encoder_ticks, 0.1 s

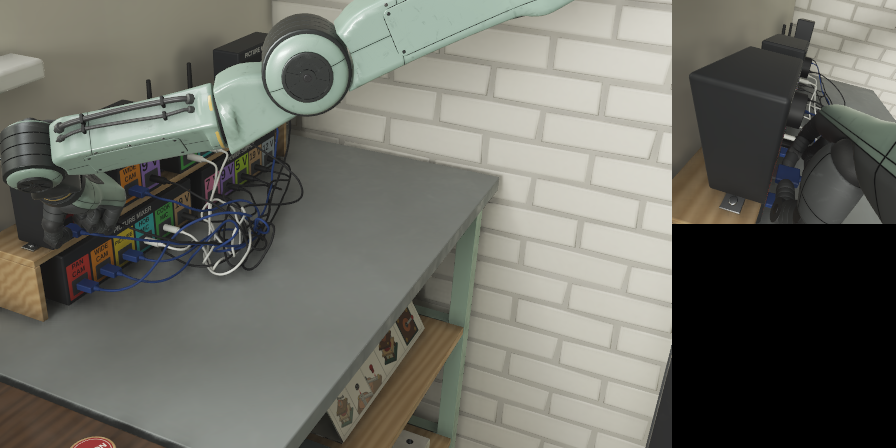R joints -30 57 20 -44 -87 140, 767 207 122, 40 -7 -92, -10 -99 4, 5, tips 19 40 128, 24 72 132, 8 54 75, -13 52 67. Torso joints 723. Base. Camera -48 1004 707, 39 -80 -46, -90 -45 2
1701,2700,2276,1544,1055,3639,5,19,40,128,24,72,132,8,54,75,-13,52,67,723,0,0,2048

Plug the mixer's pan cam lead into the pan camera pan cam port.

1702,2743,2185,1539,1091,3671,0,22,54,121,27,56,123,8,54,76,-13,52,67,723,0,0,2048
